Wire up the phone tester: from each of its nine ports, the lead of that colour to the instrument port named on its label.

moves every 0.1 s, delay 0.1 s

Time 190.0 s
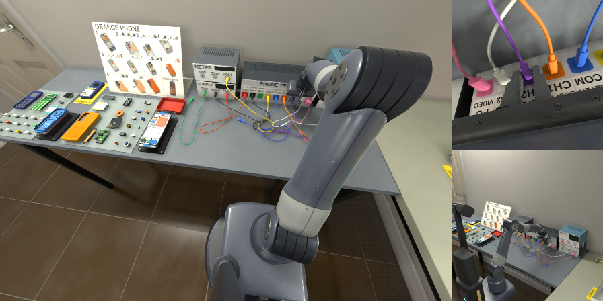C558 R584619404507589544401500515023e558533305

hold
R500495496
R499489493
R500481487500501500500
R502477481500504500506
R507482473500513500500
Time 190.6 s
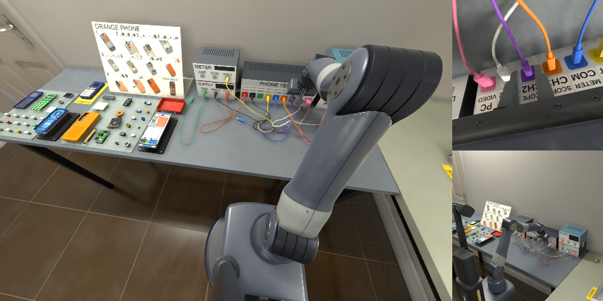C558 R584615401507589544401500515024e557530301

R512491467499521500500
R516497464499526500500
R519500463500528500500
R520502461500530500500
R519503462499530501500
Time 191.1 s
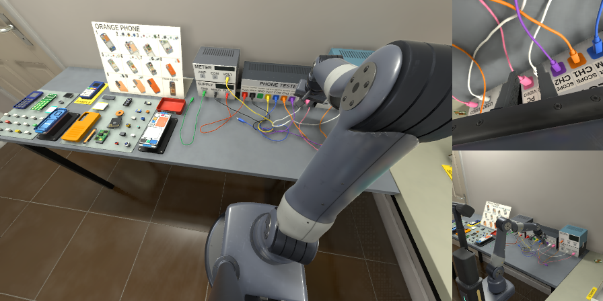C558 R591610384523590538414500551030e554524288

R519502462499530501500
R519502462500530500500
R518502462500530500500
R518503462499530500500
R519503462499530501500
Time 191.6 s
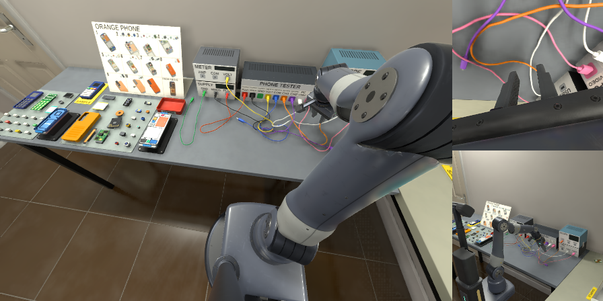C558 R601612364539590520454500589030e552522281

R518503463500529501500
R517502464500527500500
R514501468500524500500
R510501478500517500500
R507501486500511500500
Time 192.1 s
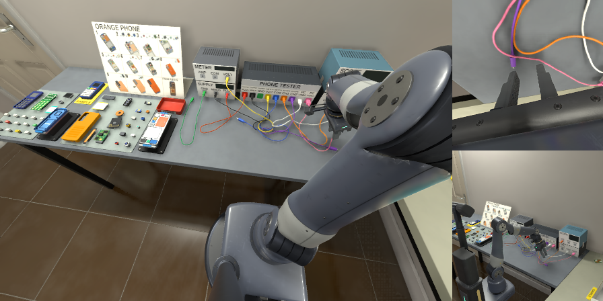C558 R610613344542591498505499600030e553522278

R503500494499505500500
R501500498
R500500500500500500500
hold
R500500499500500500488
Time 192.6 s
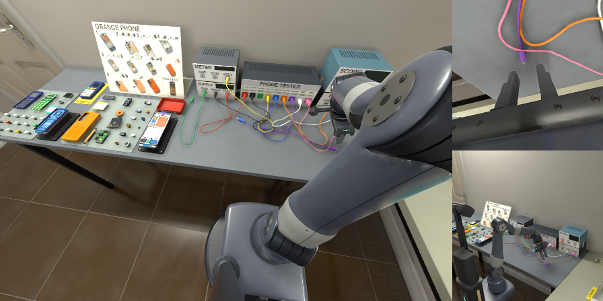C558 R612614341542591494515500599030e554522278

R501503499500502500500
R502507498500505500500
R503512496500508500500
R504517495500510500500
R505519495500510500500
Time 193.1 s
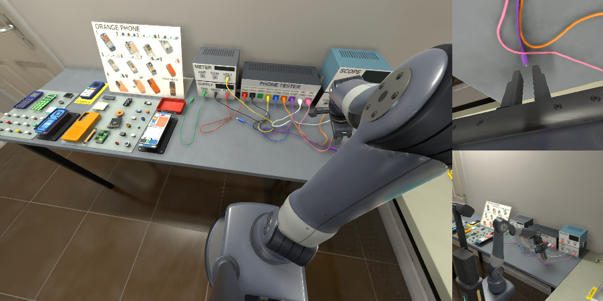C558 R613618340541591490524500597018e555522280

R504519496500508500500
R504517497
R504515497
R503510498
R501505499
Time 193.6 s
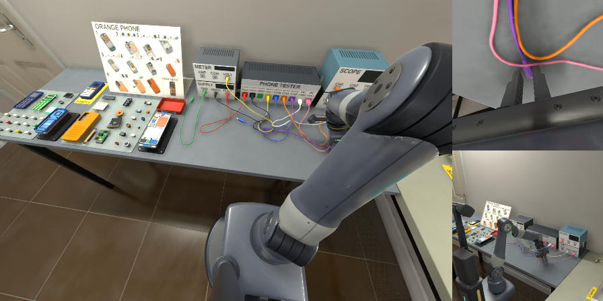C558 R615627338540591486533500595018e559524286

R501502500
hold
hold
R500499499500500500483
hold
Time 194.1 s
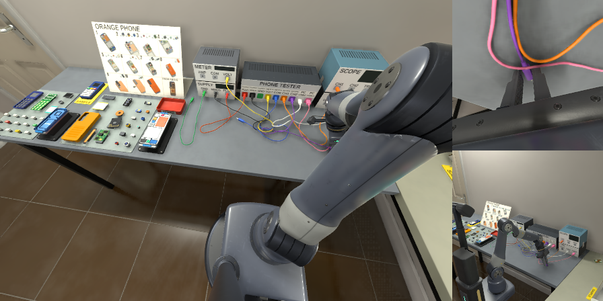C558 R615628338540591486533500595018e559525287

hold
hold
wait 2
R506499500500498500500
R513498499500495500500
R523496498501492500500
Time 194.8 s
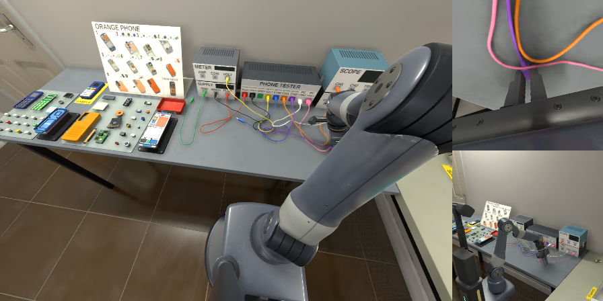C558 R617628338540591487530500595011e560525287

R529494499501489500500
R531491501500485500500
R528489503500482500500
R521485508500478499500
R513482512500475499500
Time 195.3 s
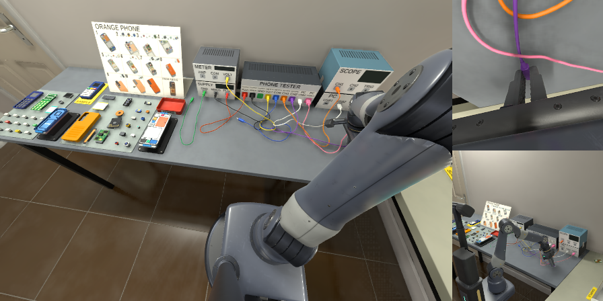C558 R631623339542591499504500600011e563525284

R509480513500473500500
R507480514500473500500
R507480514500473500500
R507480515500473500500
R506481516500473500500
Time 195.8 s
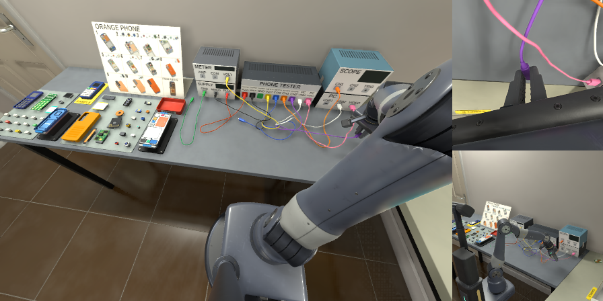C558 R636613346538591519456500590011e563523280

R505482519500472500500
R504483525500472500500
R503484530500471500500
R501486536500470499500
R500487541500470499500
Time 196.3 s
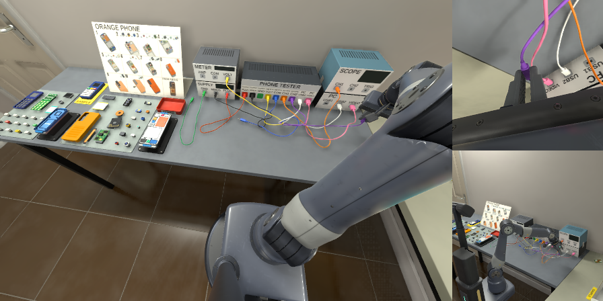C558 R638603360523591535417500555011e567525282

R499489544500472500500
R500492543501476500500
R501495539501484500500
R502498531500491500500
R502500523
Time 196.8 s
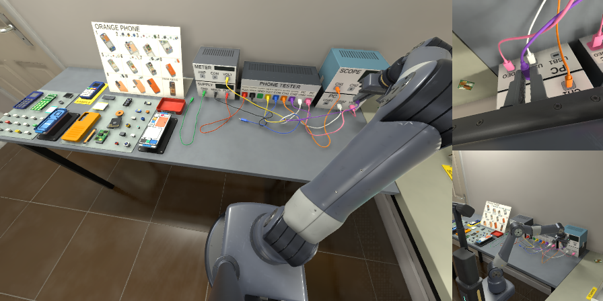C558 R638599382507591542401500517011e577533295

R501501516501499500500
R501500508
hold
hold
hold
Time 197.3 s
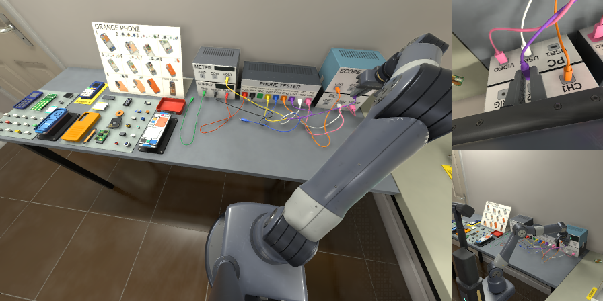C558 R639599388506590542401500514011e580537300

hold
R500498505500499500500
R501497510
R501498510
R501498508501500499500
R501498508
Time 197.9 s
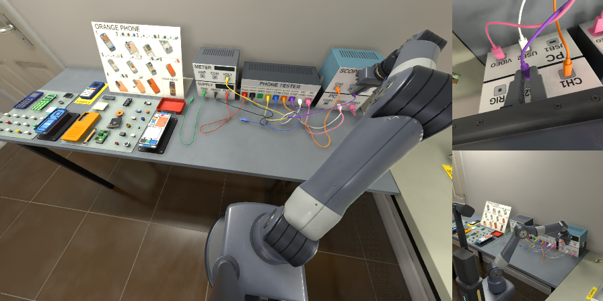C558 R639599392506590542401500514011e581539303

R501499508
R501500510502500500500
R502499513504500499500
R502498514504500499500
R502498515505500499500
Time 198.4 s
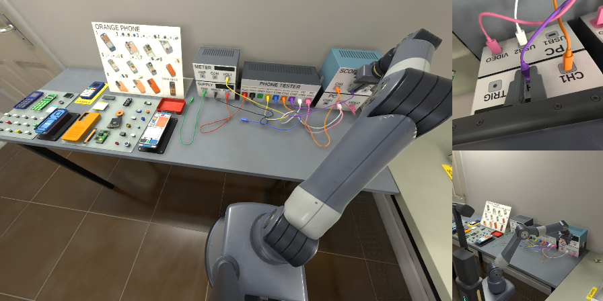C558 R640599396506590543401500514011e583542306

R502498515507500498500
R503498514508500498500
R502498512
R502498510504499498500
R501498507502499499500
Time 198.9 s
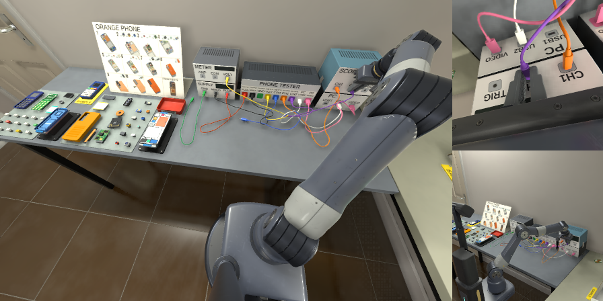C558 R640599397506589545401499514011e583542306

R501498504500500499500
R500499502499500499500
R500499500
R500499500500500500500
hold
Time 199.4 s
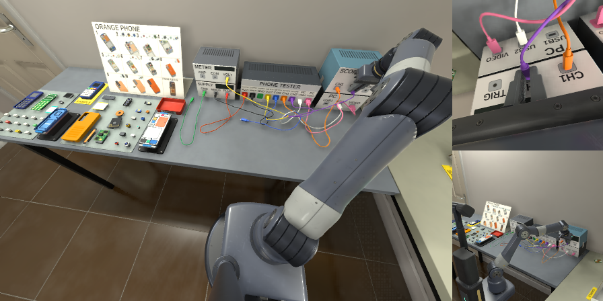C558 R640599395506590543401500514011e582542306

hold
R500499500500499500513
hold
hold
hold
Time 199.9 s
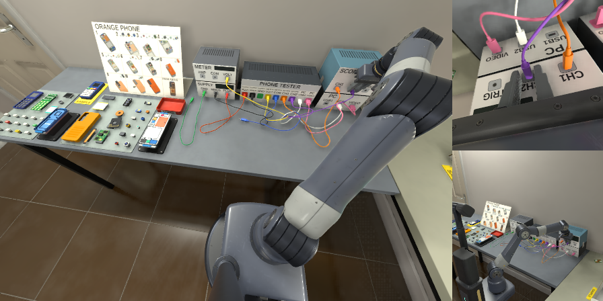C558 R640599396506590543401500513024e583542306

R499499498
R499495494
R498491489
R495486481
R490483476500498500506
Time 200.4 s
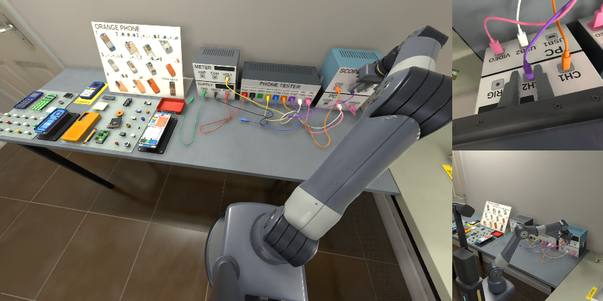C558 R639596392506590543401500513024e582541304

R476486478500493500500
R463494483500487500500
R454500488500484500500
R450503491500482500500
R449504491499481500500
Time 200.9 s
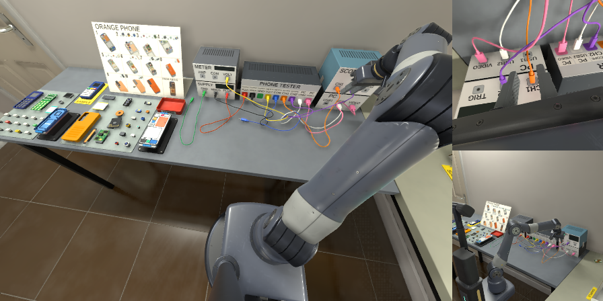C558 R622593383497590543400500493030e572531294

R450504492499482501500
R449504492500482501500
R449504492500482500500
R450506493500481500500
R450508494499481501500
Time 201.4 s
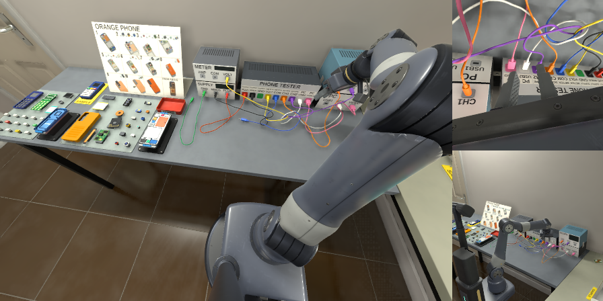C558 R594595379483590539409501460030e562525287

R450509495499482501500
R451510496500482500500
R450512497500481500500
R450513497500481500500
R451514498500482501500
